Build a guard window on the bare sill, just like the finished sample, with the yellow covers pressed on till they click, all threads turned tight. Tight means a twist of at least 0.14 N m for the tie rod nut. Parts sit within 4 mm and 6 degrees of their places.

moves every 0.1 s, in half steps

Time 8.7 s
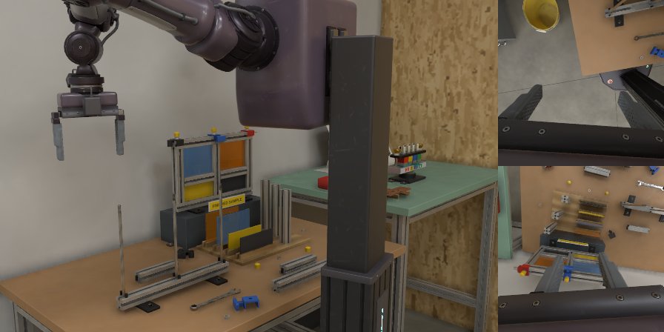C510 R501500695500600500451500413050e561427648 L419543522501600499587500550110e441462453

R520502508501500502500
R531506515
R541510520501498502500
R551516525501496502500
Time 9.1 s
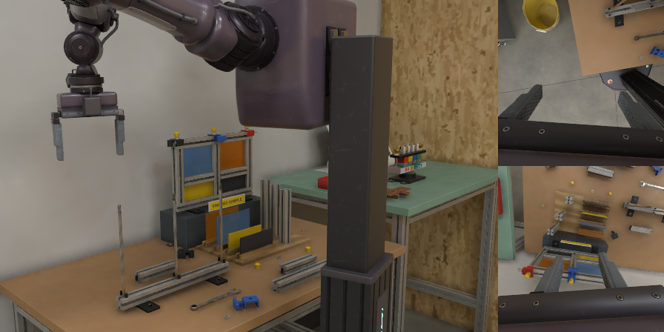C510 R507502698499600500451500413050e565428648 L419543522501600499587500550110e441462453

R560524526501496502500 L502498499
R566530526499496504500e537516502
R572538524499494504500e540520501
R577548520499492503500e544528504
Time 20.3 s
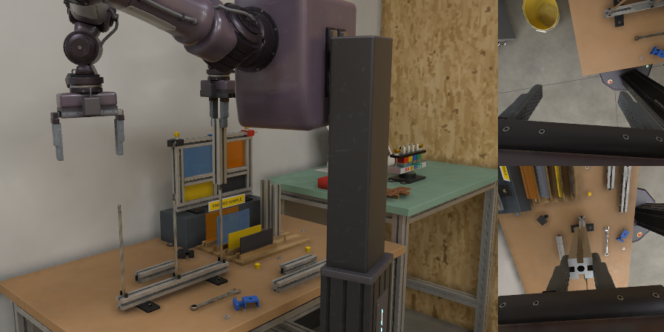C510 R478540634499600501572501431030e542451667 L419543522501600499587500550110e441461453

hold
R498502501
R496504501
hold
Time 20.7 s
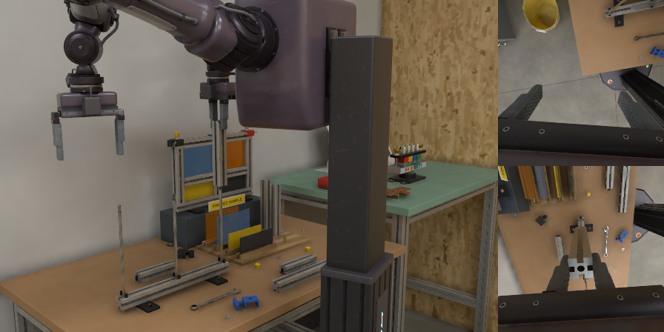C510 R478542634500600500572500431030e541451667 L419543522501600499587500550110e441461453

hold
hold
R494506500501500497500
R485514499502500493500
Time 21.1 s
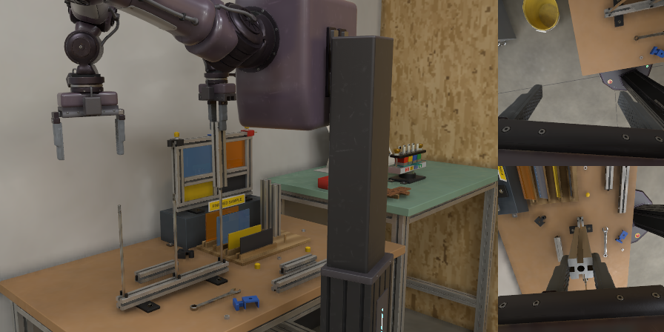C510 R477543634503600500572498431030e539451667 L419543522500600499587500550110e441461453

R487518500
R496516501
R509510501501500508500
R517504500502500512500
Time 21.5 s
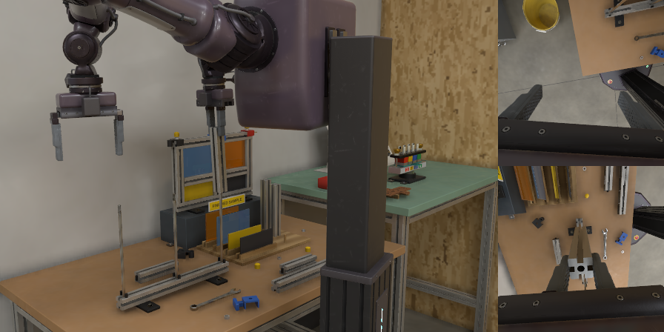C510 R477546634503600500572498431030e536452667 L419543521501600500587500550110e441461453

R513498502501500510500
hold
hold
hold
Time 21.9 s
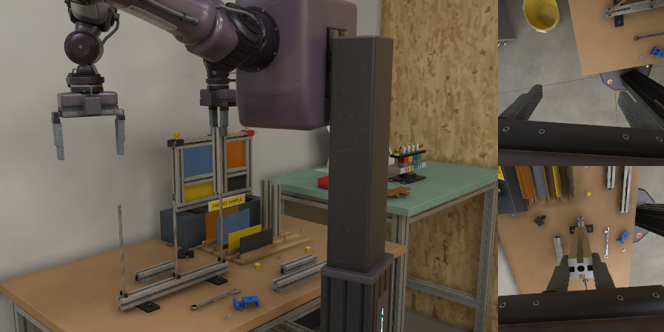C510 R478546634500600500572500431030e539453668 L419543522501600499587500550110e441461453

R502524499e487504500
R504552499e477514502
R503572501e474538511
R503582501e472558516
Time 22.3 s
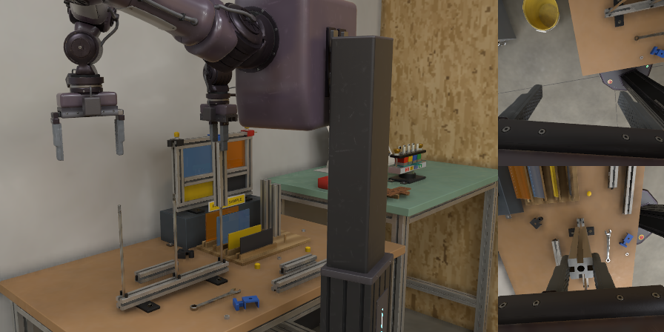C510 R478559634501600500572500431030e535457669 L419543521501600500587500550110e441461453

R503588501e474570517
R503588501e477574514
R503588501e477570508
R503588501e478568503
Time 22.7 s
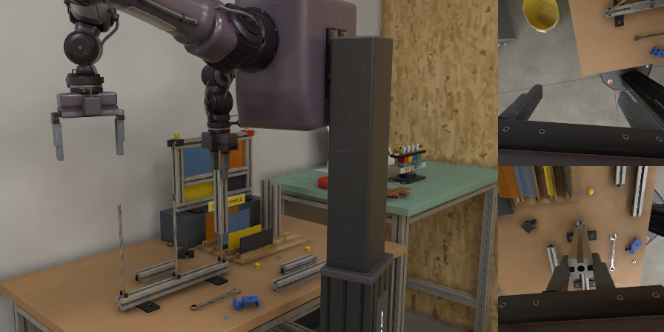C510 R478580634500600500572500431030e531473672 L419543522501600500587500550110e441461453

R503586501e482566502
R503582503e476552498
R503566503
R503548503
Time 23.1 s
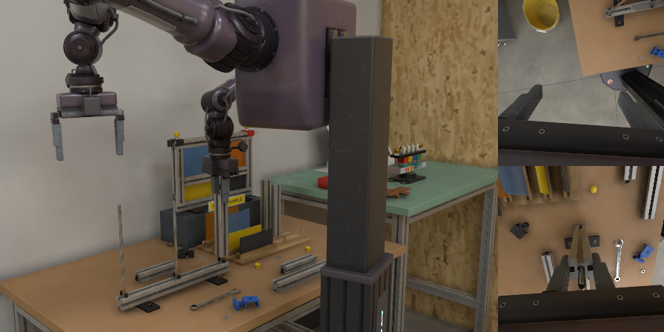C510 R478595634500600500572500431030e527485672 L419543522501600500587500550110e441461453

R503532503
R503520503
R503508503
hold
R503500503
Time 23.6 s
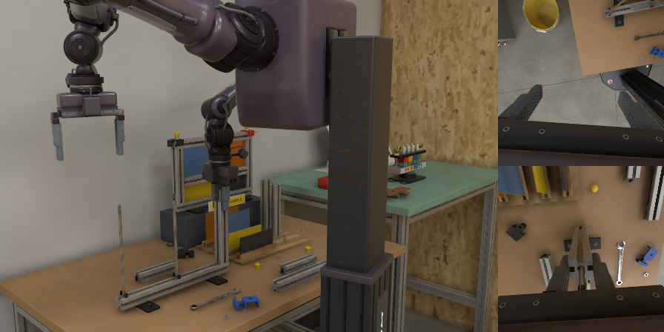C510 R478601634500600500572501431030e525488672 L419543521501600500587500550110e441461453

hold
R503502503499502498514
hold
hold
hold
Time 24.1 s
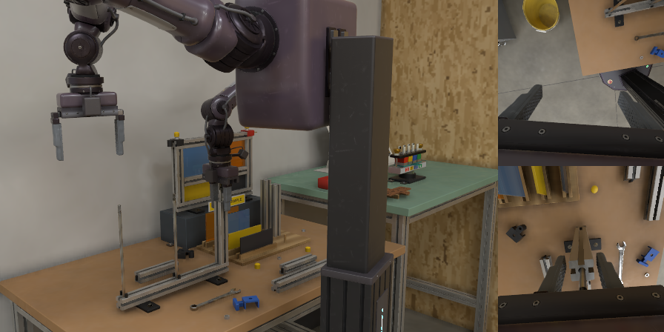C510 R478601634500600500572500430044e525488672 L419543522501600500587500550110e441461453

hold
hold
R503494497
R503476497
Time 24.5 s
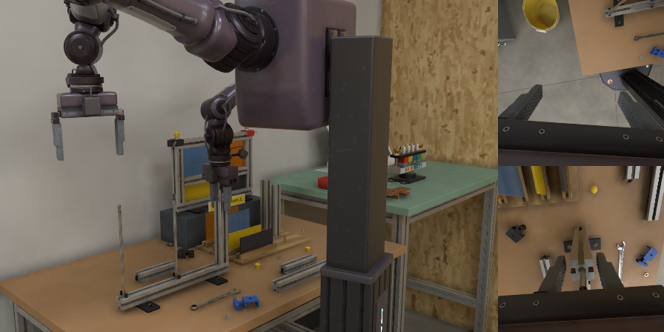C510 R478600634501600500572500430044e525488672 L419543522501600499587500550110e441461453

R503452501500500500506
R509430514
R519420531
R537448563
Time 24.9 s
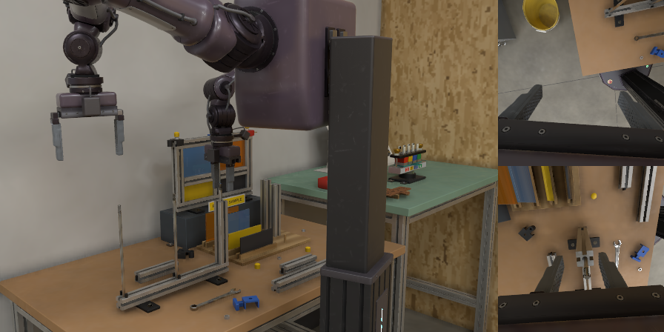C510 R480585639500600500572500430050e533481674 L419543521501600500587500550110e441461453

R554484594
R563502607
R561504608
R560506606501500502500e587520493
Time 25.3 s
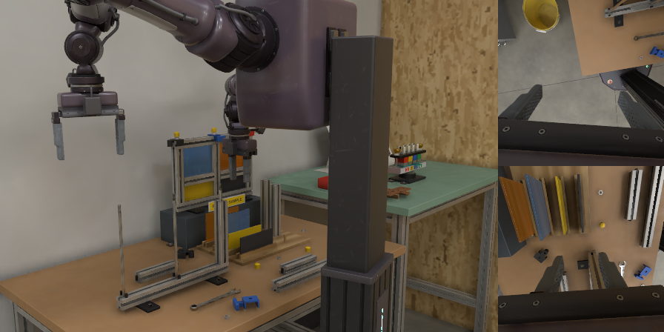C510 R493586663500600500572500430050e555481675 L419543522501600500587500550110e441461453

R558504607e577520490
R560504606
R558504605500502500500
R558504605
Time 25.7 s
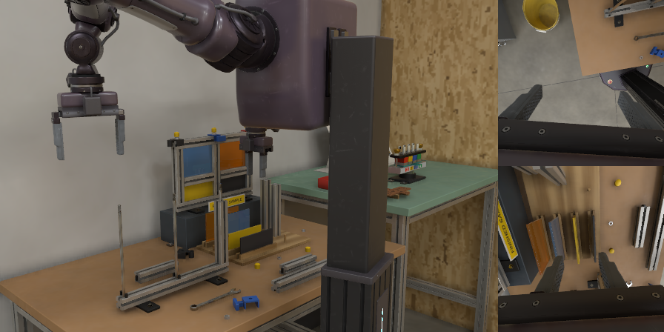C510 R506587687500600499571500430050e570485672 L419543522501600500587500550110e441461453

R560504604
R560504604502500499500
R556504601
R547516587
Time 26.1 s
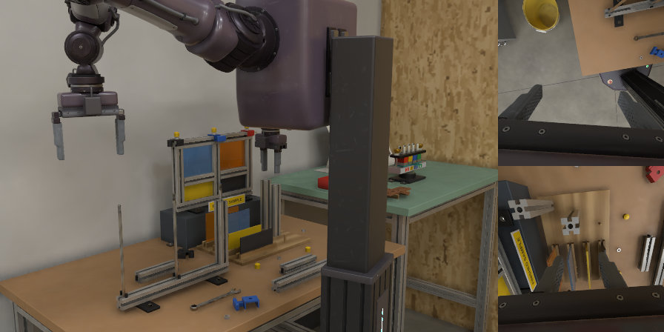C510 R519589710500600499571500430050e573485671 L419543522501600499587500550110e441461453

R538532565
R521538535
R506536511
R501520497
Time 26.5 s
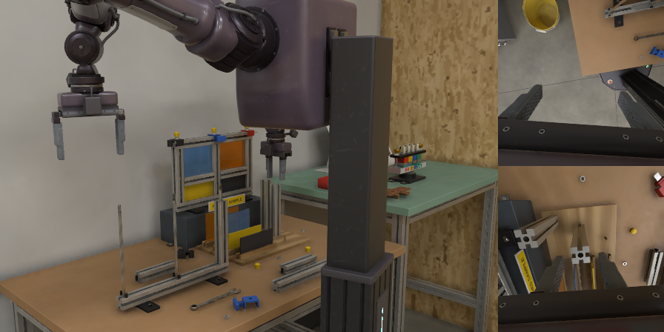C510 R522597717500600499571499430050e568487673 L419543522501600499587500550110e441461453

R502504495
hold
hold
hold
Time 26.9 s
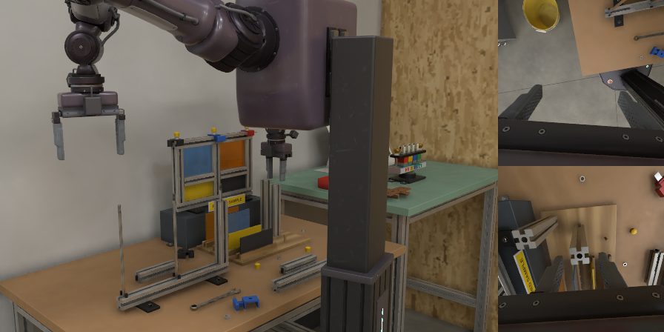C510 R523597717500600500571500430050e568487673 L419543522500600499587500550110e441461453

R499498498
hold
R499496496
hold
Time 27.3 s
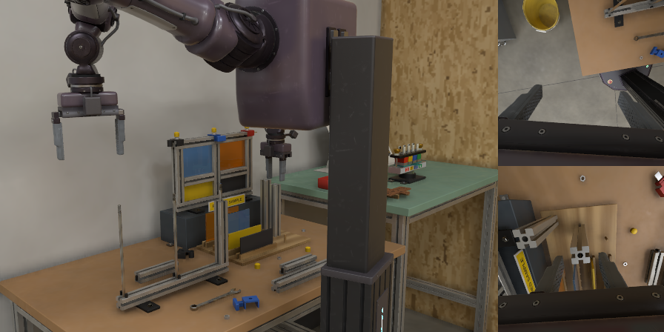C510 R522597717500600500571500430050e568487673 L419543522501600499587500550110e441461453

hold
hold
R499522498
R497544499500498500500
R497546499
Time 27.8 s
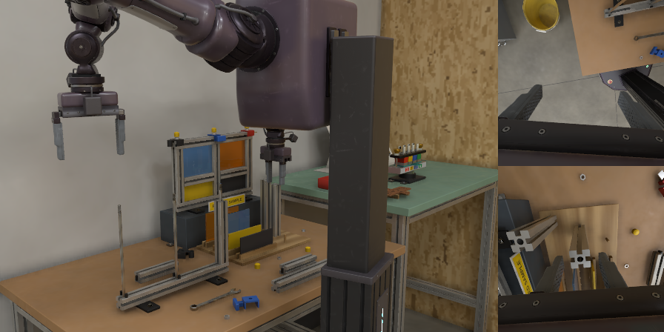C510 R522602717500600499572499430050e565489674 L419543522500600499587500550110e441461453

R499536498
R501518497
hold
hold
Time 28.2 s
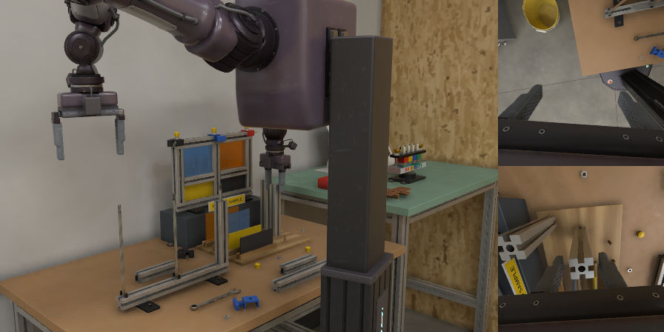C510 R522607717500600499572499430050e562491674 L419543522501600499587500550110e441461453

R501498497503500501460
R499500498500500500460
R501498497500500500460
R501498497
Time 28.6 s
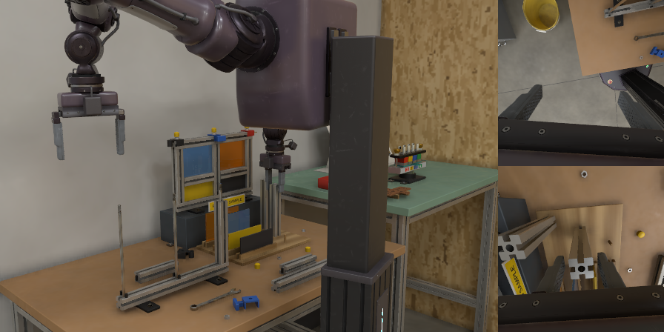C510 R522607717500600500572500430040e562491674 L419543522501600499587500550110e441461453

R501498497500500500460
hold
hold
hold
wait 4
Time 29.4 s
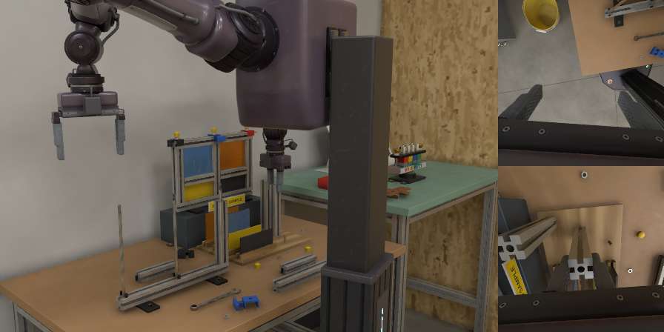C510 R522607717500600500572500430030e562491674 L419543522501600499587500550110e441461453

R502498495
hold
hold
hold
R501474497
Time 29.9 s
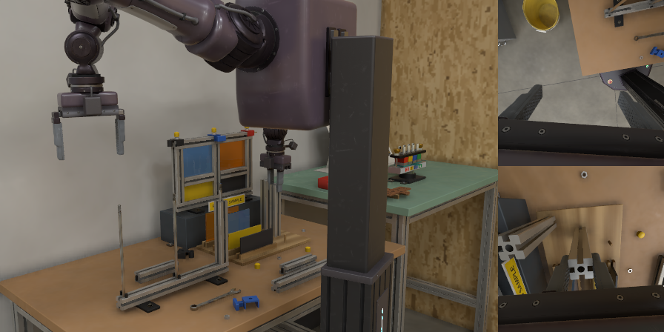C510 R522607717500600500572500430030e563491674 L419543522501600499587500550110e441461453

R500448494
R489420481
R478404461
R461410435
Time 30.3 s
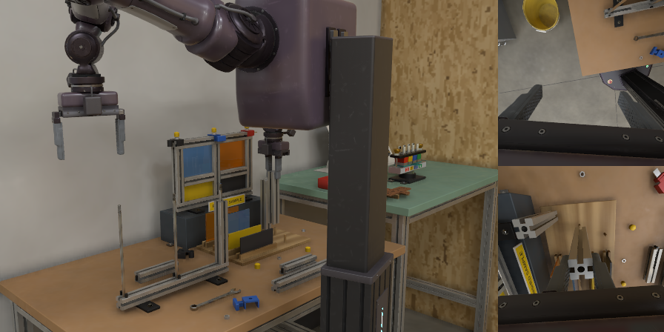C510 R519592713500600500572500430030e571487672 L419543522501600499587500550110e441461453

R448426417
R441432410
R439434411
R441434410
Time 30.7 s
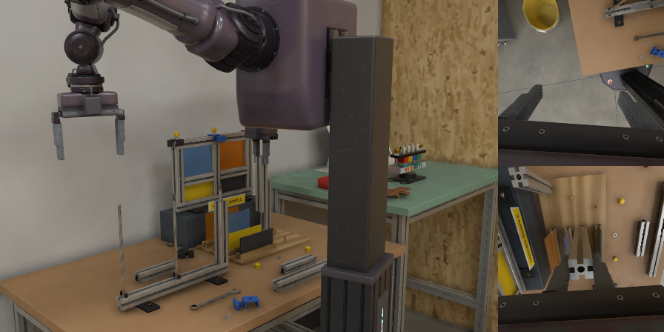C510 R507577694500600500572500430030e573485671 L419543522501600499586500550110e441461453

R443434410e474482509 Le499496503
R443434408e462478511
R441432410e451474513
R443434408e443464511
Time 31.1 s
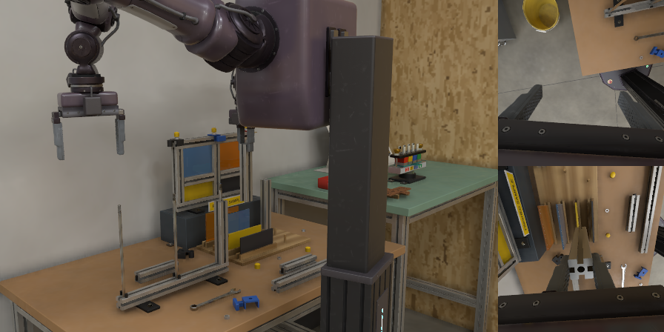C510 R495563675500600500572500430030e567481673 L419543522501600499587500550110e441461453

R441434408e437448509
R443434410e429432502
R443432410e423416491
R443432410e419410480
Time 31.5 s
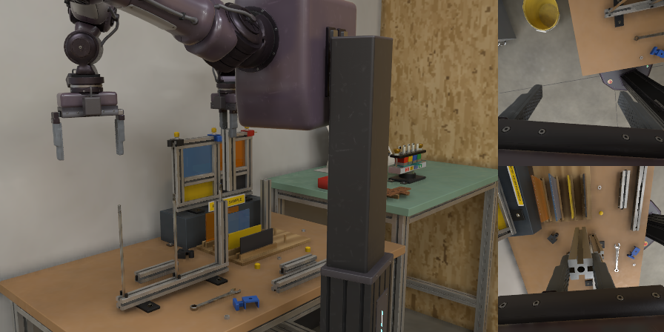C510 R482549655500600500572500430030e552466673 L419543522501600499587500550110e441461453

R443436410e419410469
R442446406e415426464
R438458401e411438457
R435476398e404448449
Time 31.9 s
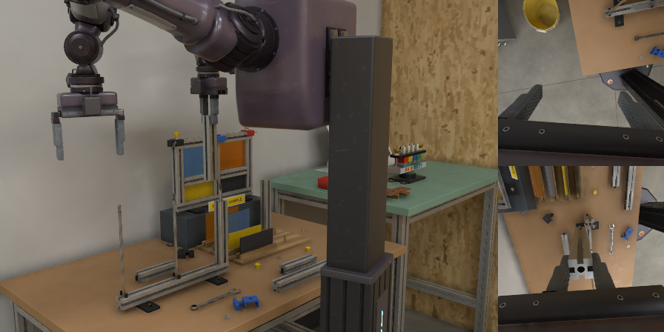C510 R469537635500600501572500430030e534449665 L419543522501600499587500550110e441461453

R435492398e401466448
R439500403e404486451
R444502412e415496451
R455500427e432500456
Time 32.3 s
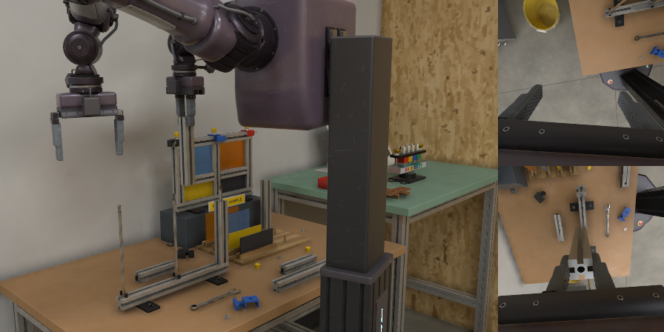C510 R455537614500600501572500430030e514444654 L419543521501600499587500550110e441461453

R468498443e449502463
R477500459e460504471
R486502471e471504478
R493502486
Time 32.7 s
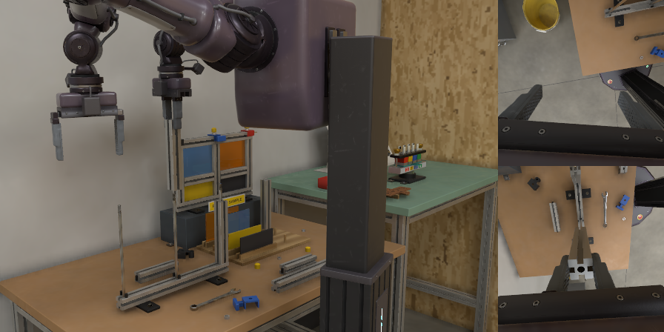C510 R449538603500600500572500430030e505445648 L419543521501600500587500550110e441461453

hold
hold
hold
R504496501
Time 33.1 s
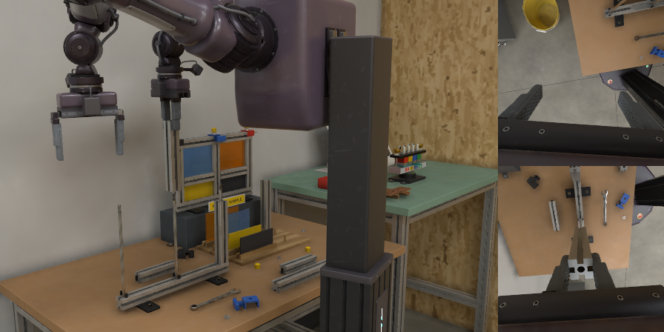C510 R448538603500600500572500430030e505445647 L419543522501600500587500550110e441461453

hold
R505496502
R506496504
hold
hold
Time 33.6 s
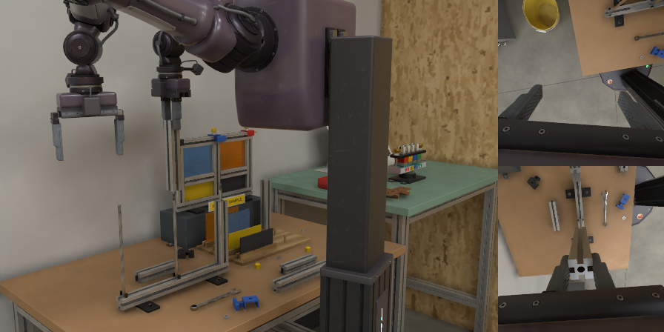C510 R449538603500600500572500430030e505445648 L419543522501600500586500550110e441461453

hold
R503502501
R501508504
R501512504
R503514501
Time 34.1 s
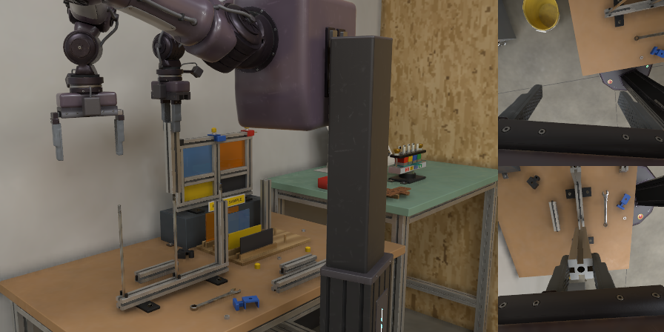C510 R448540604500600500572500430030e505446648 L419543521501600500587500550110e441461453

hold
R504500501
hold
hold
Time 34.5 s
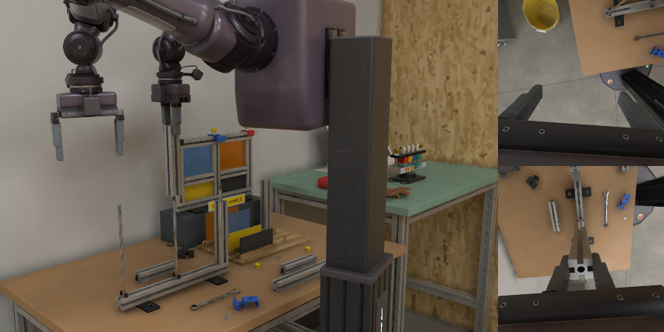C510 R448541604500600500572500430030e504447648 L419543521501600500587500550110e441461453

R513506500499500504500
R520516502501500508500
R518518502
R509516501
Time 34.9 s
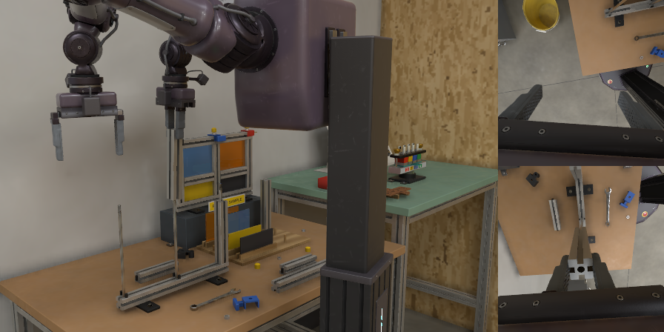C510 R451544604495600500572503430030e506448651 L419543521501600500586500550110e441461453

R496510501500500494500
R488504502500498489500
R492500501
R500498500502500499500
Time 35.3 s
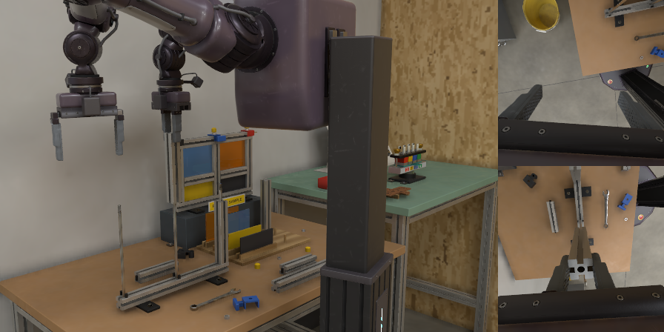C510 R448546604500600500572499431030e502449649 L419543521501600500587500550110e441461453

hold
hold
R504522501
R503552501e480522496
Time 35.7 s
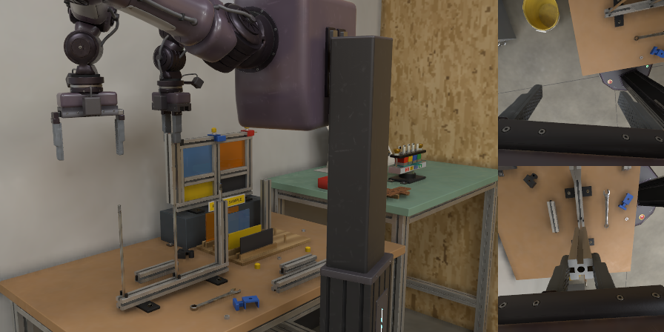C510 R449547604500600500572500431030e502451649 L419543521501600500587500550110e441461453

R503574501e473534495
R503582501e469546496
R504588501e469552496
R504588501e470552493
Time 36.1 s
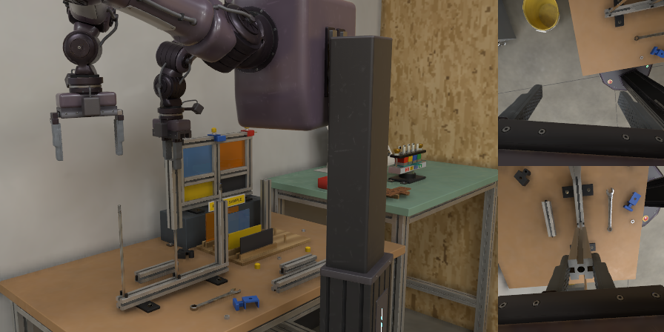C510 R448567603500600500572500431030e496460648 L419543521501600500587500550110e441461453

R505588502e471554491
R505588502e473556488
R503586501e474556486
R503582503e479556488
